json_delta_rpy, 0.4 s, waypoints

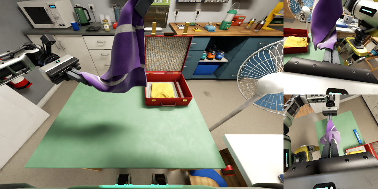R 375 -2 501, 5 66 -75, 100 -8 0, 4. L 384 201 303, -34 -89 -29, -94 35 2, 3. Base. Head 0 49. Camera 118 0 526, 66 0 -75, 0 -100 0

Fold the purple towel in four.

{"right": {"position": {"x": 0.4, "y": -9.8, "z": -27.4}, "rotation": {"roll": 4.1, "pitch": -0.1, "yaw": 1.3}, "grip": 0.02}, "left": {"position": {"x": 7.9, "y": 18.5, "z": 63.6}, "rotation": {"roll": 11.4, "pitch": -5.0, "yaw": 6.5}, "grip": 0.00}, "base": {"forward": -0.2, "left": 0.0, "turn_left": 0.0}}
